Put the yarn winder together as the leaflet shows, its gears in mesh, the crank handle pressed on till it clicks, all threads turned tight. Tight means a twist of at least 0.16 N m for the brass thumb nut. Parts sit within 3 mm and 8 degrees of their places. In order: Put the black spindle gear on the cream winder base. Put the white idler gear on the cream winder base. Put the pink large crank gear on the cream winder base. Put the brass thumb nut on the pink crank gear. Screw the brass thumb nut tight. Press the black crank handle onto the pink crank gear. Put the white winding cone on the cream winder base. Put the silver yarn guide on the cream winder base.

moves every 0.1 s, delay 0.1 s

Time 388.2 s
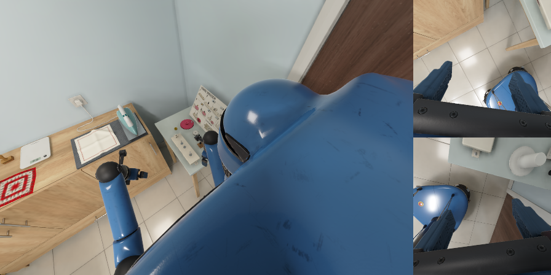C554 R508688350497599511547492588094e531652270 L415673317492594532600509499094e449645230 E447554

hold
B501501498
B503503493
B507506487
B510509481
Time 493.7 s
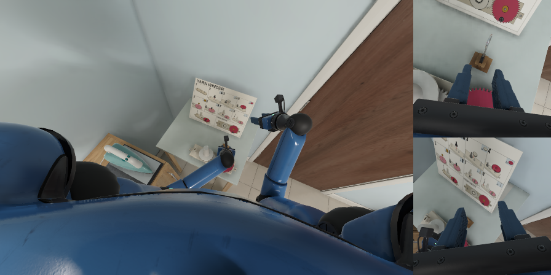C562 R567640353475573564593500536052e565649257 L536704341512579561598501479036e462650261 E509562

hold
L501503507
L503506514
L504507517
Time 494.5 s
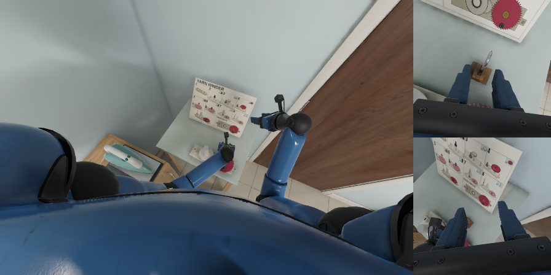C562 R567641353475573563593500536052e565649257 L537709350513579560598500478036e467649266 E509562

L501500501
hold
hold
L500500499500500500464
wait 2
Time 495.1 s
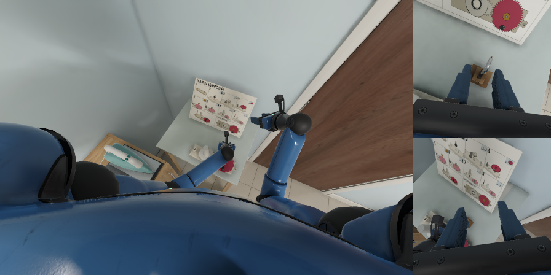C562 R567641353475573563593500536052e565649257 L537709350513579560598500479029e467649266 E509562

hold
hold
hold
hold
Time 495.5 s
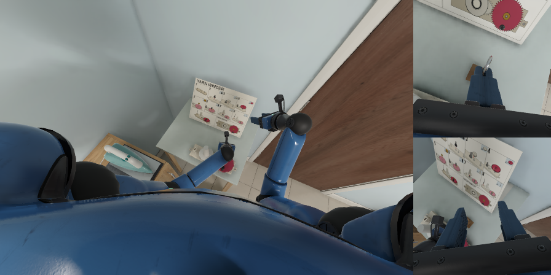C562 R567641353475573563593500536052e565649257 L537709350513579560598500479002e467649266 E509562

hold
L500496500
L500491500
L500484500
L498478500
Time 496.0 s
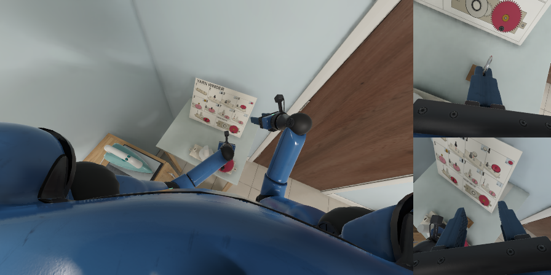C562 R567641353475573563593500536052e565649257 L537705350513579560598500478002e467649266 E509562

L488475500
L476475501499499500500
L463481501
L454488500499499501500
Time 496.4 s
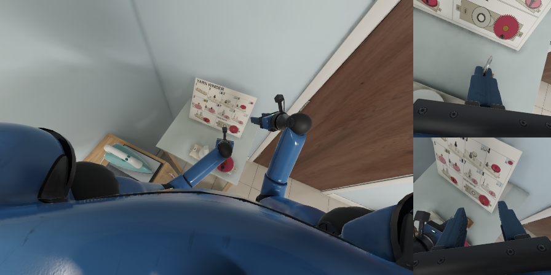C562 R567641353475573563593500536052e565649257 L527695350513579559598499479002e460650262 E509562

L451492498
L451493497500498501500
L452494495
L452495492
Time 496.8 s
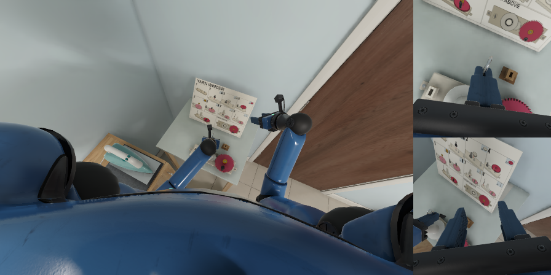C562 R567641353475573563593500536052e566649257 L506691349512580559598500481002e451651251 E509562

L455497488501499500500
L460500485
L470507486501499500500
L481513490501499500500
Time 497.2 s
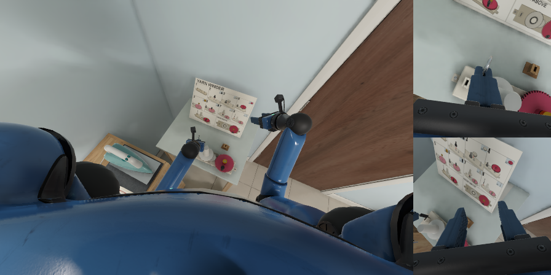C562 R567640353475573563593500536052e566649257 L488692343511579560598500482002e444648237 E509562

L491514495
L497511498
L500506500
hold
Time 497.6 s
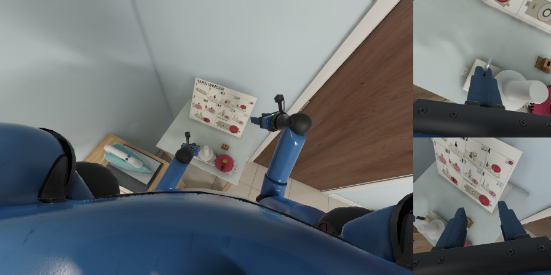C562 R567641353475573563593500536052e565649257 L486697341511579560598500482002e443648235 E509562

L500500500
hold
hold
L500503500
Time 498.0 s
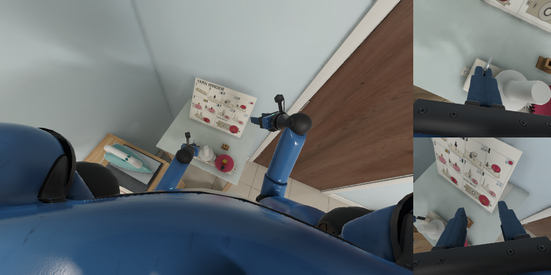C562 R567641353475573563593500536052e566649257 L486697342511579560598500482002e444648235 E509562

L500506500501500500500
L500507500
L500507499
L500504499
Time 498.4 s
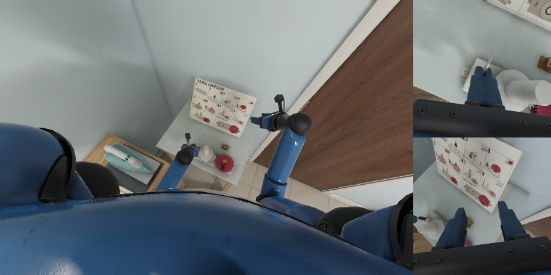C562 R567641353475573563593500536052e565649257 L486700342511579561598500482002e443648235 E509562

hold
L500500500
hold
L500501500
L500504500
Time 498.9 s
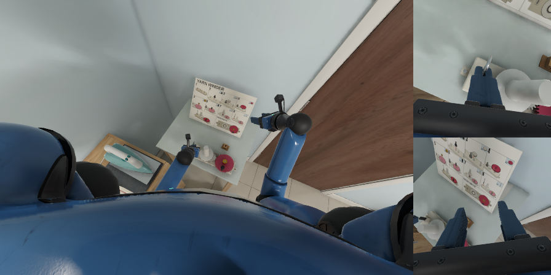C562 R567641353475573563593500536052e565649257 L486700342511579561598500482002e443648235 E509562

L500508500
L500509500
L500508500
L500504500
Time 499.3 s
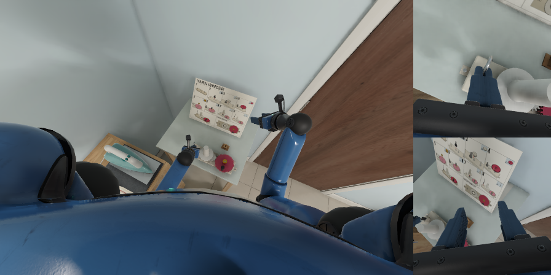C562 R567641353475573563593500536052e566649257 L486704342511578561598500482002e444648235 E509562

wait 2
L500501499499500500530
hold
L499500500
hold
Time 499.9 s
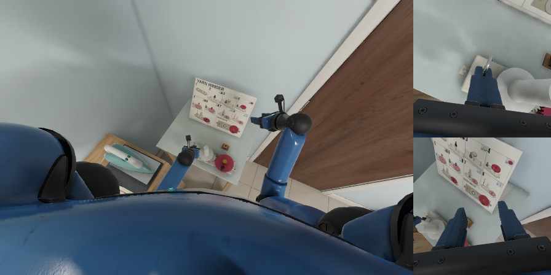C562 R567641353475573563593500536052e566649257 L486704342511579561598500482018e444648235 E509562

L500500500
hold
hold
hold
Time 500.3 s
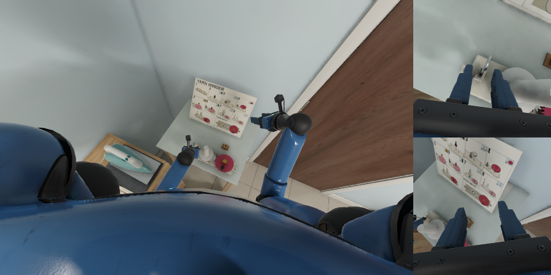C562 R567641353475573563593500536052e566649257 L486704342511579561598500482032e444648235 E509562

hold
hold
L499496493
L497491485
R500499499 L496483478
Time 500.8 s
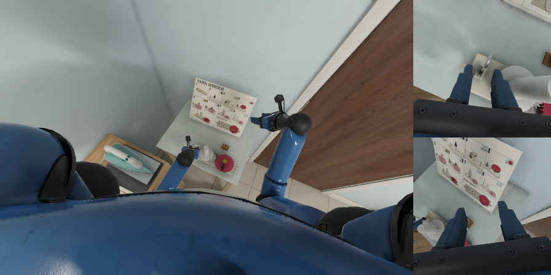C562 R567641353475573563593500536052e565649257 L485702338511579560598500482032e442647232 E509562

L495474474
L496465476
L497459482
L497462487
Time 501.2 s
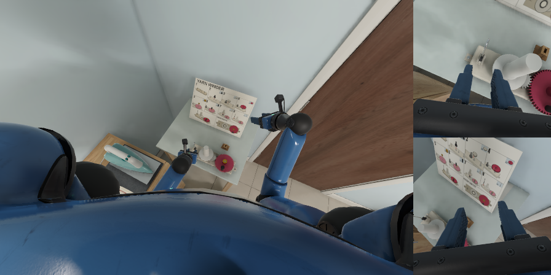C562 R567640353475573564593500536052e566649257 L484687329511579561598500482032e435643225 E509562

L498470490500500500500
L499479494
L499486496
L500493498
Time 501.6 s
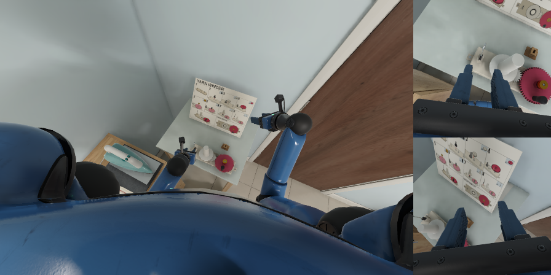C562 R567640353475573563593500536052e566649257 L483677325511579561598500482032e432642223 E509562

hold
hold
hold
hold
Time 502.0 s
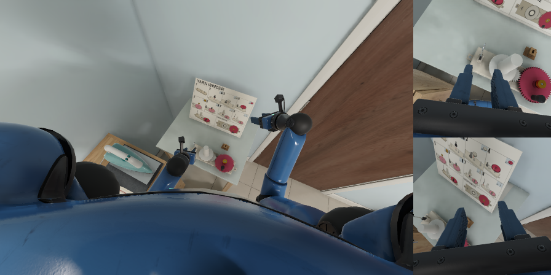C562 R567640353475573563593500536052e566649257 L483677325511579561598500482032e432642223 E509562

hold
hold
hold
hold
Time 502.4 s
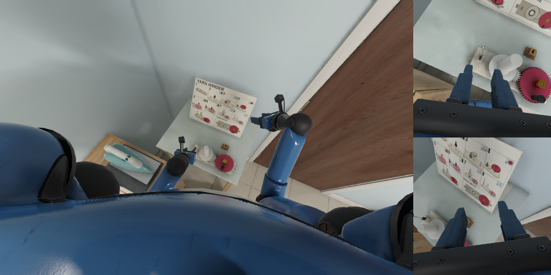C562 R567640353475573563593500536052e566649257 L483677325511579561598500482032e432642223 E509562

done
